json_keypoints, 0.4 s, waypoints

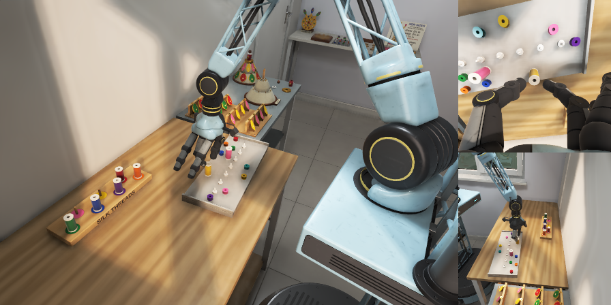R 600 -20 94, 0 4 -100, -1 100 4, 32, tips 0 -29 176, 30 125 157, 0 27 178, -30 124 157. Camera 94 637 713, 44 -69 -58, -81 -58 6
{"arm": {"points": [599.5, -25.2, 214.4, 599.8, -46.6, 93.4, 599.5, 5.7, 95.5], "thumb": [0.0, -29.0, 175.7], "index": [30.3, 124.6, 156.7], "middle": [0.0, 26.6, 177.9], "ring": [-30.3, 124.4, 156.9]}}

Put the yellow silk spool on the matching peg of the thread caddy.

{"arm": {"points": [599.5, -24.2, 189.1, 599.4, -46.1, 68.2, 599.2, 6.7, 70.2], "thumb": [0.0, -29.9, 175.6], "index": [30.3, 124.7, 156.6], "middle": [0.0, 27.5, 177.8], "ring": [-30.3, 124.3, 157.2]}}
